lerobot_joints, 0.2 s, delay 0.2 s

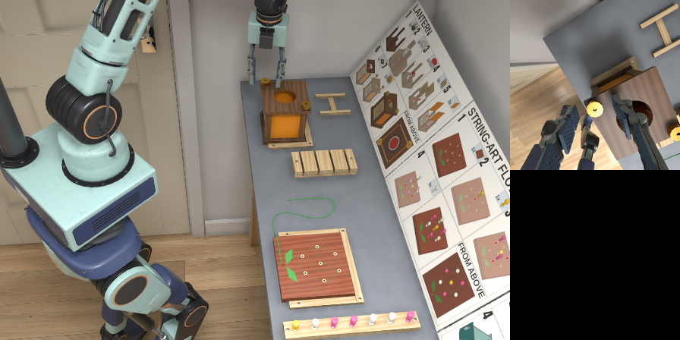R joints 0 34 0 98 0 48 144, 543 -4 149, 0 0 -100, 58 -81 0, 56. Torso joints 404. Base. Camera -308 -749 1061, 49 44 -75, 69 -72 3
{"j1.pos": 0.4, "j2.pos": 34.1, "j3.pos": -0.2, "j4.pos": 98.0, "j5.pos": 0.3, "j6.pos": 47.9, "j7.pos": 143.6, "grip.pos": 41, "t1.pos": 404.4, "forward.pos": 0.0, "left.pos": 0.0, "turn_left.pos": 0.0}

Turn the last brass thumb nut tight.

{"j1.pos": 0.4, "j2.pos": 33.3, "j3.pos": -0.2, "j4.pos": 97.8, "j5.pos": 0.4, "j6.pos": 48.9, "j7.pos": 143.5, "grip.pos": 44, "t1.pos": 404.4, "forward.pos": 0.0, "left.pos": 0.0, "turn_left.pos": 0.0}
